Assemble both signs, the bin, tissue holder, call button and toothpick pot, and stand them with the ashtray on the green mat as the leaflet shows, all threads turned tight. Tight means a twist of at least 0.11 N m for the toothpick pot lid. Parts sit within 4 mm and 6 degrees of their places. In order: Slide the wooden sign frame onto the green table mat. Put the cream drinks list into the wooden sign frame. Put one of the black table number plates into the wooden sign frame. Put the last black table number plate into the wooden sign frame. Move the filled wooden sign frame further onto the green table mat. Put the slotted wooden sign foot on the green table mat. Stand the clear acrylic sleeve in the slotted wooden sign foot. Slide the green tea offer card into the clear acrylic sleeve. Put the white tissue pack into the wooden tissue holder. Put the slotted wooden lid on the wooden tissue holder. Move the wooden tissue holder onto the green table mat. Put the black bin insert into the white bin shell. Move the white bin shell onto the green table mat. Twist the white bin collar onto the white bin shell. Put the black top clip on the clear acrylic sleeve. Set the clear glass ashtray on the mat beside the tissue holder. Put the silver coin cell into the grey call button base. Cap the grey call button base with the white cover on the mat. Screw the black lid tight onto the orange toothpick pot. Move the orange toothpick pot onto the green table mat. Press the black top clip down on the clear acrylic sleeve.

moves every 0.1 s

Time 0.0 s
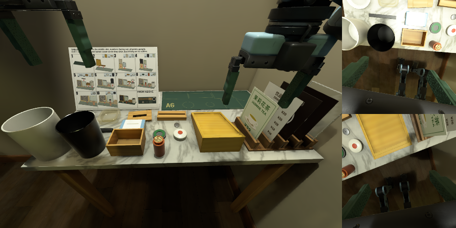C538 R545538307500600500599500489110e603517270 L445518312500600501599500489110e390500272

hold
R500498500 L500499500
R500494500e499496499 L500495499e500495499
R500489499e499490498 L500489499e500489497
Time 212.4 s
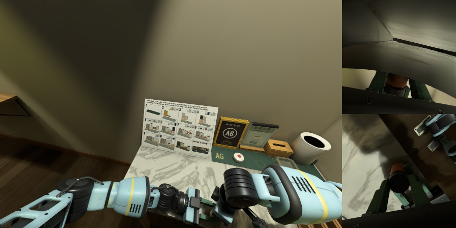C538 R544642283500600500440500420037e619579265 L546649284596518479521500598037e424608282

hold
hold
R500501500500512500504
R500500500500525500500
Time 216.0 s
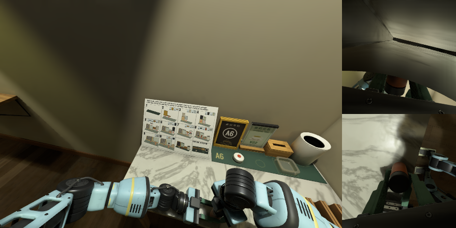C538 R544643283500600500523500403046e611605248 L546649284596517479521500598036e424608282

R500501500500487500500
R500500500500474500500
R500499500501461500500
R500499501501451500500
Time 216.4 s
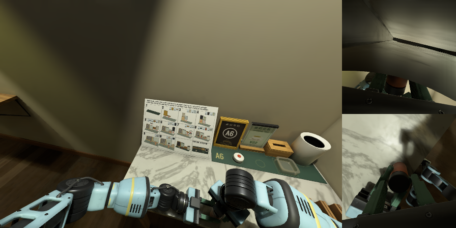C538 R544643283500600500563501422046e613602250 L546649283596517479521500598036e424608282

R500500500500447499500e508482512
R500500500500446499500
R500500500500445500500
R500501500500445500500
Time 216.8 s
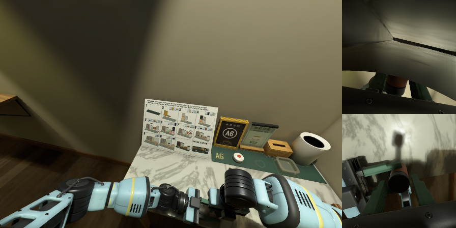C538 R544643283500600500598500482046e616595255 L546650284596517479521500598036e424608282

R499500500500446500500
R499499500500446500500e504484511
R500500500500446500500
R500500500500445500500
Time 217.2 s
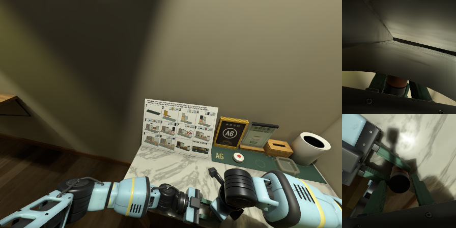C538 R544643283500600500575500566046e617589259 L546649284596517479521500598036e424608282

R500500500501445500500
R500499500501446500500
R500500499500446499500e502485510
R500500500500445499500
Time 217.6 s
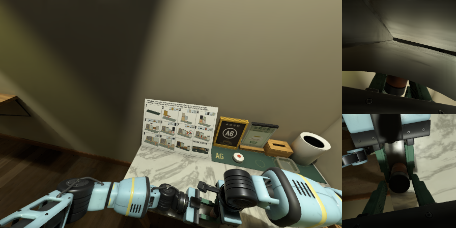C538 R544643283500600500504500600046e618583262 L546649284596517479521500598036e424608282

R500500500500445500500
R500500500500446500500
R500500500500446500500
R500499500501445500500
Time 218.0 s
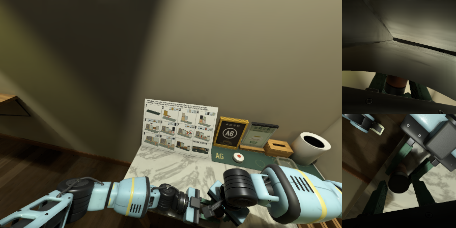C538 R544643283500600500430500572046e619578265 L546649284596517479521500598036e424608282

R500499500501445500500e500485508
R500500499500446500500
R500500500500446500500
R500500500500447500500
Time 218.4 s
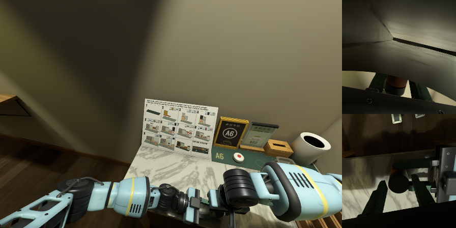C538 R544643283500600500400500499046e619572268 L546649284596517479521500598036e424608282

R500500500500456500500
R500500500500467500494
R500500500501481500500
R500500500501494500494
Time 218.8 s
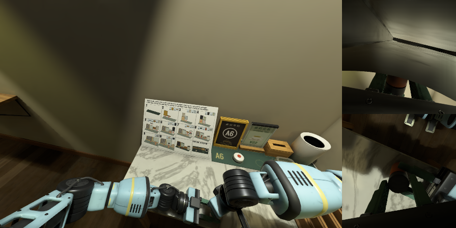C538 R544643283500600500409500459038e618569270 L546649284596517479521500598036e424608282

R500500500500500500500
R500500500499500500494
R500500500500500500500
hold
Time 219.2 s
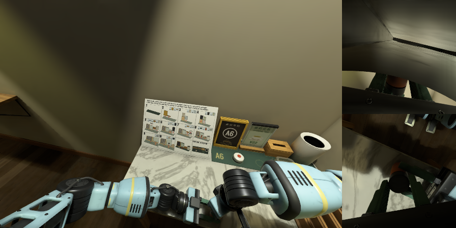C538 R544643283500600500409500459037e618569270 L546649284596517479521500598036e424608282

L500500500
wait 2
R500500500500512500500e500500500
R500500500500527500500
R500500500500540500500
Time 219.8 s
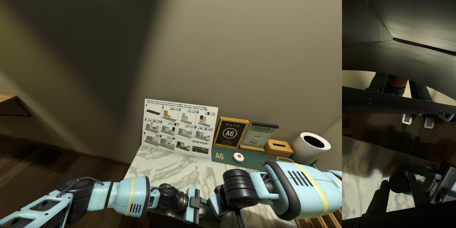C538 R544643283500600500403500477037e618570270 L546649284596517479521500598036e424608282

R500500500499549500500
R500500500499553500500
R500500500500554500500
R500500500500555500500e500511494
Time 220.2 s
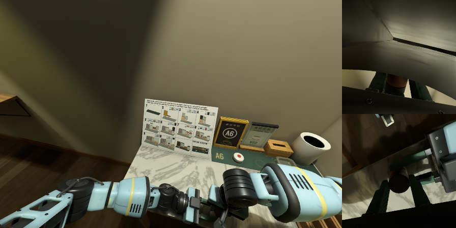C538 R544643283500600500413500550037e618576267 L546649284596517479521500598036e424608282

R500500500500555500500
R500500500500555500500
R500501500499554501500
R500500500499554501500
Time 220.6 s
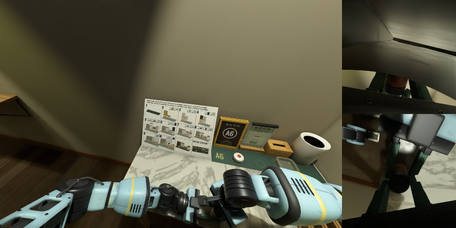C538 R544643283500600500477500597037e619581263 L546649284596517479521500598036e424608282

R500500500499555500500e499511494
R500500500499555500500
R500500500500554500500
R500500500500554501500
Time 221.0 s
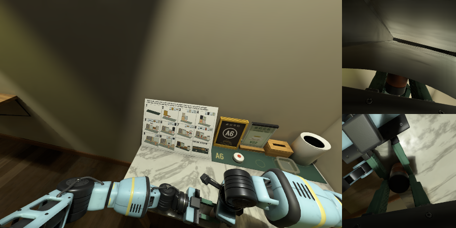C538 R544643283500600500554500584037e618586260 L546649284596518479521500598036e424608283

R500500500499555501500
R500500500499555501500e497511493
R500500500499554501500
R500500500499554501500
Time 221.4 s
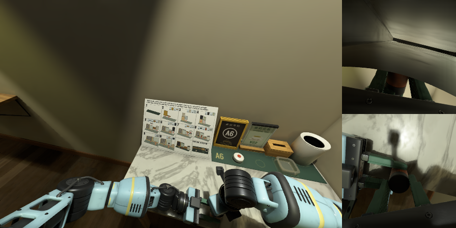C538 R544643283500600500598500519037e617592257 L546649284596518479521500598036e424608283

R500500500500555501500
R500500500500555501500
R500500500500555501500
R500500500500555501500e494513489
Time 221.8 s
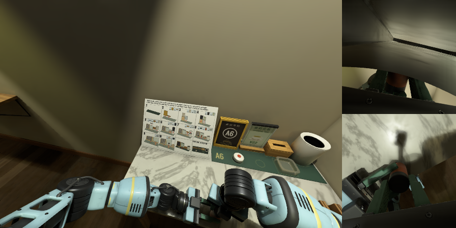C538 R544643283500600500581500442038e614599252 L546649284596518479522500598037e424607283

R500500500500553501500
R500500500500545500500
R500500500500535500500
R500500500501520500500
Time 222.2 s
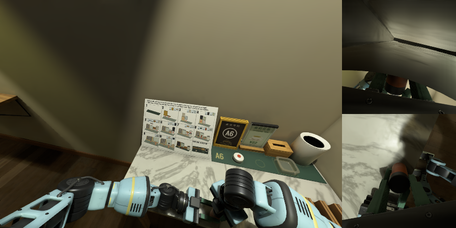C538 R544643283500600500530500405038e611604248 L546650284596517478522500597037e424608283

hold
R500500500500502500500
hold
L500500501500499500527
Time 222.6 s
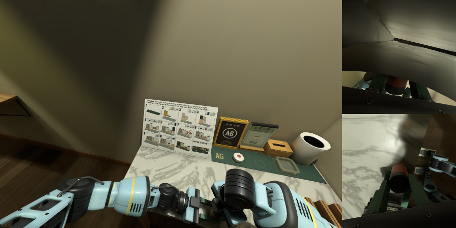C538 R544643283500600500524500403037e611605248 L546650284596517478522500598037e424608283

hold
hold
hold
L499500500
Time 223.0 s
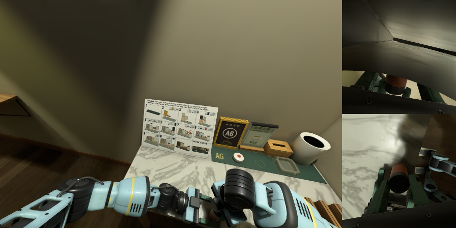C538 R544643283500600500523500403037e611605248 L546650284596517479521500598064e424608283

L491498502
R500499500 L482496504
R501492501e503495505 L474495506
R505485505500499500500e509486511 L471494507
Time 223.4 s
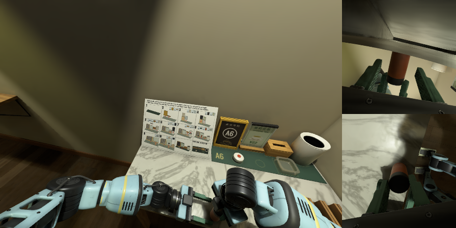C538 R545641283500600500523500403037e611604248 L538648286596518479521500598064e418606283

R518485513500497500500e518477509 L473488506
R531489522500495500500e523474502 L476481505
R541493529500493500500 L475475506
R545495532500492500500 L472471506
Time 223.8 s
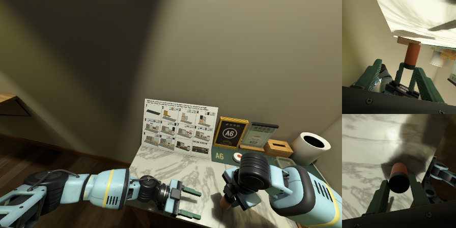C538 R559637293500600500531500405037e620594250 L526639288596518479521500598064e406599284

R546496533500492500500 L475474505
R545497532500491499500 L482481504
R546498533500491499500 L491490502e491489503
R546499533500491499500
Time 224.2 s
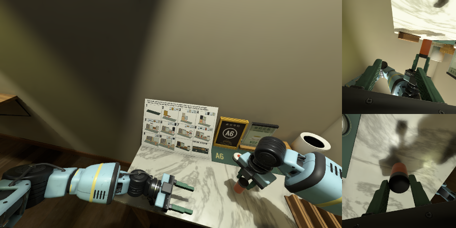C538 R578636308500600499543499410037e626586248 L520632289596518479521500598064e398592285

R546499533501490500500
R546499532501490500500
R545498533500490499500
R545499533500490499500
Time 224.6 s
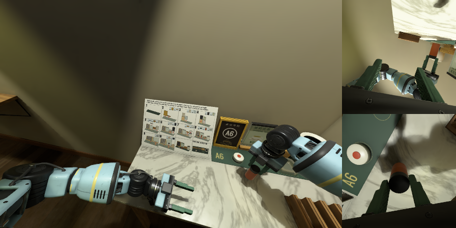C538 R597636322500600499556499417037e627582251 L520632289596517479521500598064e398592286

R545500533501491499500
R545501533501492499500
R544501532500492499500
R542503530500493499500
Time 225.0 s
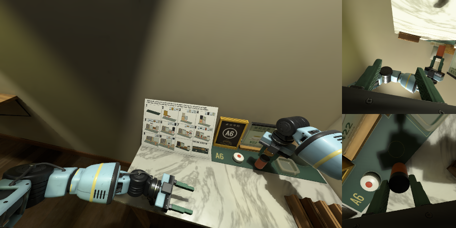C538 R617636336500600499566499425037e624579258 L520632289596517479521500598064e398592285

R531507523500495499500
R518511514501497499500
R508508506501498499500
hold
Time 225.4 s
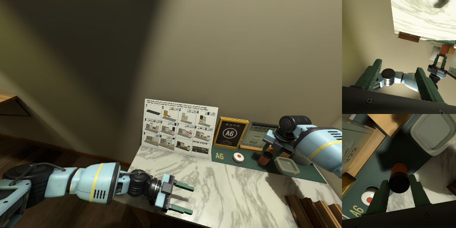C538 R624639341501600500569499428037e619578264 L520632289596517479521500598064e398592285

hold
hold
R500505501
R500508501499500501500
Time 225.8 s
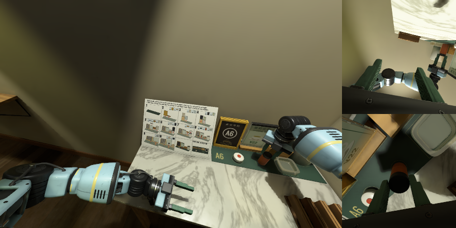C538 R624641341501600499569499428037e619578265 L520632289596517479521500598064e398592285

R500509501
R500507501
hold
hold
hold
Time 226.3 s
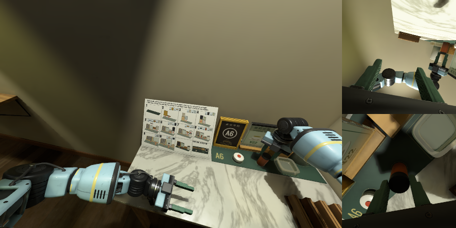C538 R624643341500600499569499428037e618579266 L520632289596517479521500598064e398592286

R500501500500500501514
R500501500500500501513
R499501500500500500500
hold
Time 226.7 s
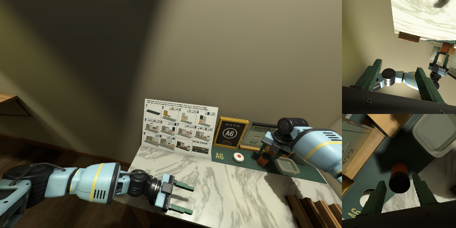C538 R624643341500600499569499428050e618579266 L520632289596517479521500598064e398592285

R500495500
R501485500
R500472498500496500494
R498462494500489500500
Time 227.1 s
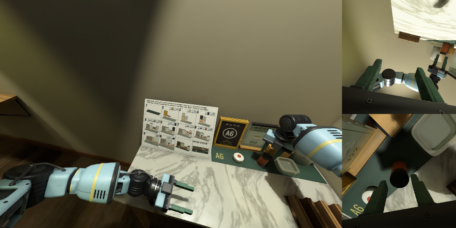C538 R624637341500600499571499429044e619577265 L520632289596517479521500598064e398592285

R497457490500485500494
R496459486500484500500
R495461484500483500494
R494462482500483500500
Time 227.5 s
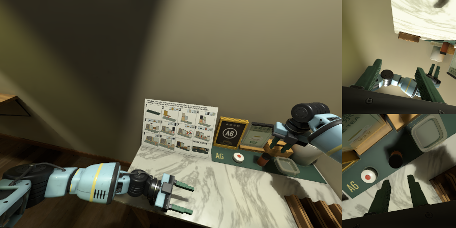C538 R622619336501600499585499448032e626572259 L520632289596517479521500598064e398592285

R493468482500485500500e514486486
R494478483499489500500
R496487488499493500500
R498495495
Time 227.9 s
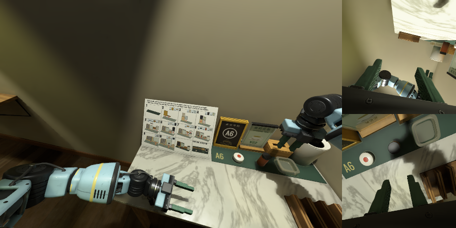C538 R620609329501600499593499463032e631567254 L520632289596517479521500598064e398592286

hold
hold
R500500500
B501500500
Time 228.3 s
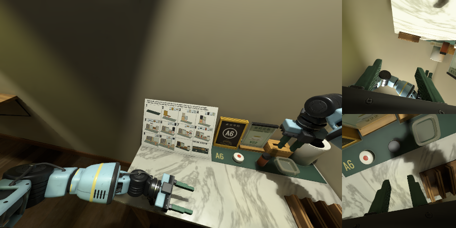C538 R620609329501600499593499464032e631567254 L520632289596517479521500598064e398592285

B510499500
B524498500
B536497500
B540497499
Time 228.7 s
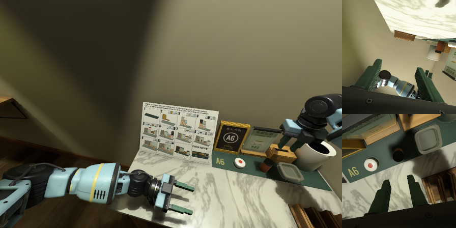C538 R620609329501600499593499463032e631567252 L520632289596517479521500598064e397592283

B532498499
B516499500
hold
L499498495
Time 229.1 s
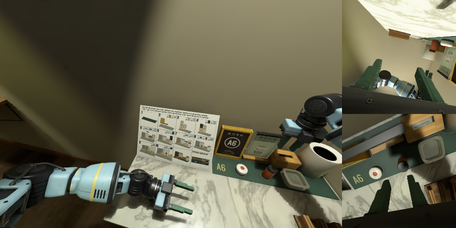C538 R620609329501600499593499463032e631567255 L520632289596517479522500598064e398592286

hold
hold
hold
hold
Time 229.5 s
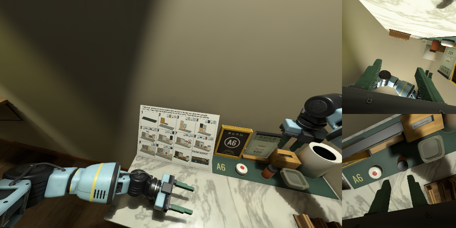C539 R620609329501600499593499463032e631567254 L520632289596517479521500598064e398592285

hold
R500499504500492500500
R500498510500484500500
R499497513500476500500
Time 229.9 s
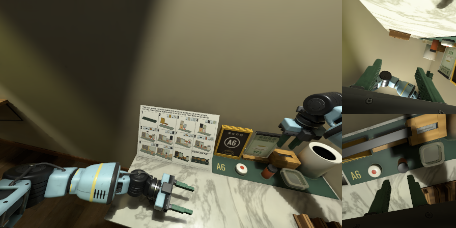C538 R620608331501600499598499478032e630567256 L520632289596517479521500598064e398592285

R499497514500471500500
R500496514500468499500
R499495514500466499500
R499495514500465499500
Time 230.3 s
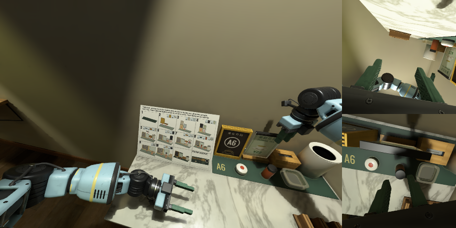C538 R620606337501600499596499527032e627565262 L520632289596517479521500598064e398592285

R499496514501464500500
R500496513501464500500
R500496513500465500500
R500496513500465499500
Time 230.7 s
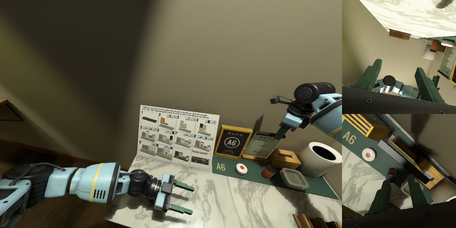C538 R619605343501600500570500572032e623563267 L520632289596517479521500598064e398592286

R499497514500465499500
R499499514500467499500e491491511
R499501513501470500500
R500505510501477500500
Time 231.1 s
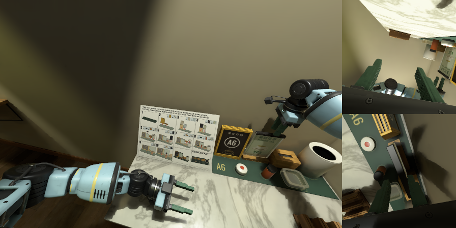C538 R619604348501600500534499594032e619560271 L520632289596517479521500598064e398592285

R500509506500484500500
R500507503500491500500
hold
hold
hold
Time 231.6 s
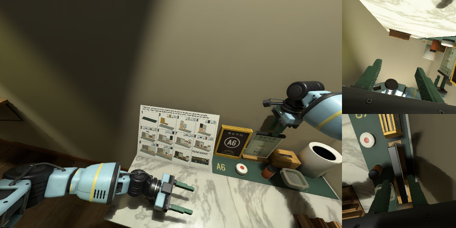C538 R619607350500600501519499598032e618560273 L520632289596517479521500598064e398592285

hold
R500507501499500500500
R500514501498500500500
R500516500
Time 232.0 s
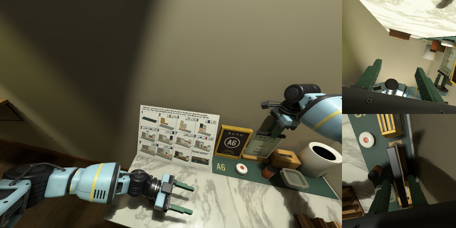C538 R619611350500600499519501598032e617561274 L520632289596517479521500598064e398592285

R500511500
R500506500
hold
hold
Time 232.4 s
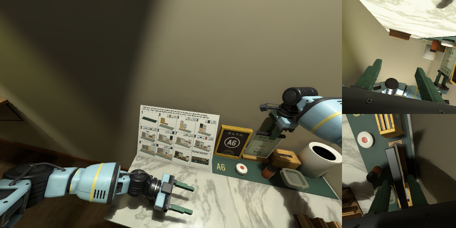C538 R619613350501600499519501598032e616563274 L520632289596517479521500598064e398592285

R500500500500500500468
hold
hold
hold
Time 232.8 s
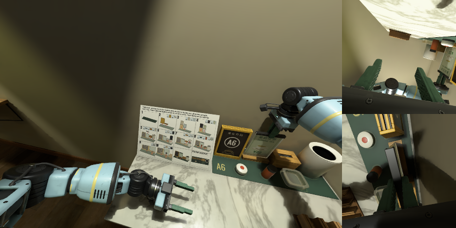C538 R619613350501600499519501598013e616563274 L520632289596517479521500598064e398592285

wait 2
R500499500
R500498500
R499497501
R498498502500501500500
R497499502500502500500
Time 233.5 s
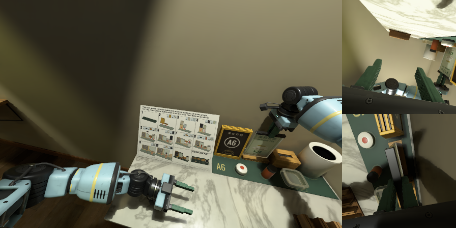C538 R619612350501600499520501598013e616562274 L520632289596517479521500598064e398592285

R497499502
R498499501
hold
hold
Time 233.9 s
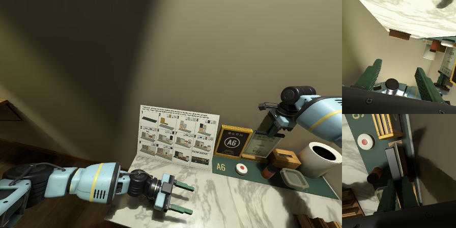C538 R618612351501600499521501598013e615562274 L520632289596517479521500598064e398592285

R500501500 L494494501500500500540
R500502500 L488488503500500500540
R500502500 L485485504500500500539
R500501500500500500514 L484486503
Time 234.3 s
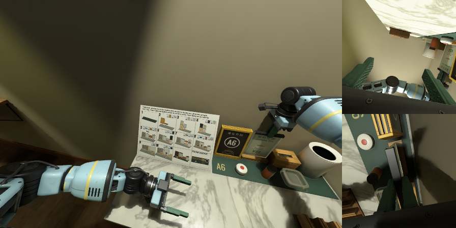C538 R618613351501600499521501598013e615563274 L516628290596518479521500598099e394588285

R500501500500500500513 L485486503
R499499500 L486487503
R500490500 L492492502
R501481498500501500540 L497497500
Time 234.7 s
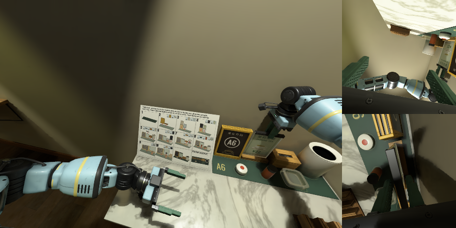C538 R618611351501600499521501598026e616562274 L510623292596518479521500598110e389584284

R503478489500506500540
R506481477500513500540
R510490464500519500540
R513500455500523501540e534505458
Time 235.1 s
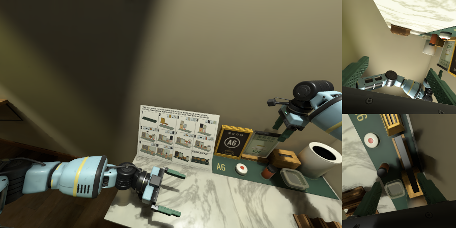C538 R620604342501600499537500593075e624562266 L510623291596517479521500598110e389584284

R514508451499526501535e532505453
R514511450499527501500e528503452
R513513451500528501500
R513515452500529501500
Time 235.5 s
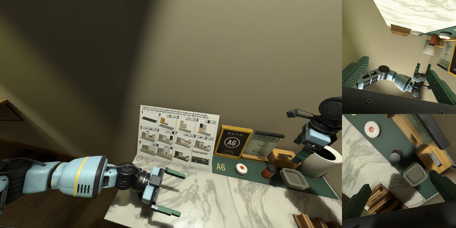C538 R626608321500600499570500571110e637563246 L510623291596517479521500598110e389584284

R512517453499528501500
R512519454499527501500
R512524457500525501500
R510527462500522501500
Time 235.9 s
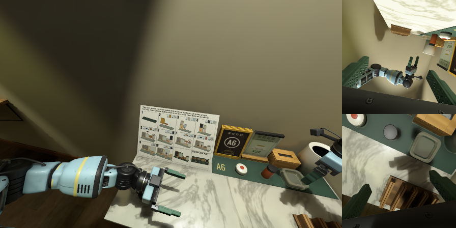C538 R632616302500600499593500538110e643559226 L510623291596517479521500598110e389584284

R507527475499516501500
R503523488500509501500
R501514496500504500500
hold
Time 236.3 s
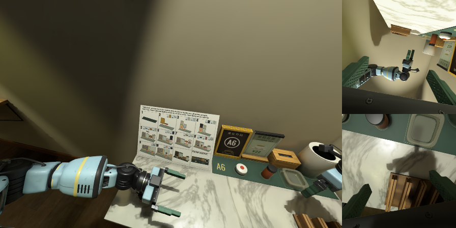C538 R634626294499600499598501522110e644557219 L510623291596517479521500598110e388584284

hold
R500500500
hold
hold
